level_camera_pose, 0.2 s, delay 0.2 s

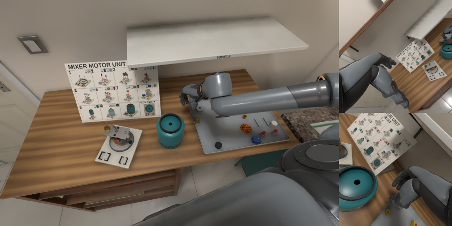R 82 522 426, 0 100 0, -51 0 86, 27, tips 17 25 124, 25 69 125, 6 69 125, -13 40 66. L -423 104 136, -1 100 0, -1 0 -100, 96, tips 17 13 122, 29 -106 123, 6 -107 125, -18 -107 121. Base. Head -20 54. Camera 1591, 0 80 59, 100 0 0
R521630357500600500449500586027t500500500i500500500m500500500r500500500 L394526284499600500499500400096t500500500i500500500m500500500r500500500 B500500500 E500500

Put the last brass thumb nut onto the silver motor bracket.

R533640359500600500478500597028
